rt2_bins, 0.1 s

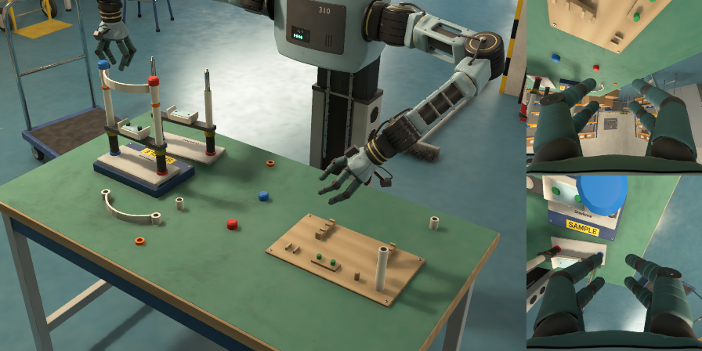R 429 -499 1051, 0 0 -100, 29 -96 0, 29, tips 18 -23 131, 19 23 131, -19 23 131, -19 -22 131. L 500 290 939, 35 -61 -71, 86 50 -1, 47, tips 18 31 131, 19 -32 131, -19 -30 131, -19 31 131. Base. Camera 1662 934 1787, -69 -50 -52, -59 81 0

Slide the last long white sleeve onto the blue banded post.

0 128 128 128 128 128 128 187 128 128 128 128 128 128 128 128 128 128 128 128 135 149 127 127 129 140 148 128 128 128 128 128 128 128 128 128 128 128 128 128 128 128
